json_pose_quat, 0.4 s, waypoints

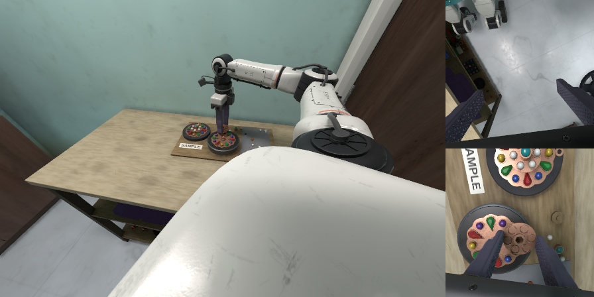R 392 -580 86, 1 -1 -100, 9 -100 1, 56. L 417 308 455, 0 0 -100, 0 100 0, 128. Base. Head -61 43. Camera 110 -73 484, 36 -64 -68, -87 -49 0
{"right": {"position": [0.392, -0.580, 0.086], "rotation": [0.007, 0.999, 0.047, 0.003], "gripper": 0.056}, "left": {"position": [0.417, 0.308, 0.455], "rotation": [0.001, 0.000, -1.000, 0.000], "gripper": 0.128}, "base": [0.000, 0.000, 0.000], "head": [-1.063, 0.749]}

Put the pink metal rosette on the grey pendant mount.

{"right": {"position": [0.365, -0.538, 0.086], "rotation": [0.000, 0.999, 0.047, 0.000], "gripper": 0.053}, "left": {"rotation": [0.000, 0.000, -1.000, 0.000]}}
